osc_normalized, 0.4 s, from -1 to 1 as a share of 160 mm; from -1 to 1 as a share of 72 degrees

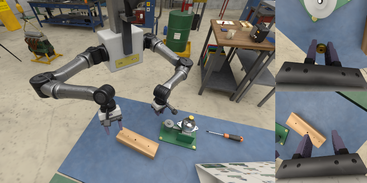R 576 -329 252, 41 -7 -91, -17 -99 0, 51. L 539 -22 126, -1 1 -100, 3 -100 -1, 23. Base. Camera 909 -386 787, -63 36 -69, 51 86 -2

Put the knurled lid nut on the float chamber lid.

[0.000, 0.000, 0.000, 0.000, 0.000, 0.000, -0.08, 0.433, 0.106, 0.104, 0.000, 0.000, 0.000, 0.67, 0.000, 0.000, 0.000]
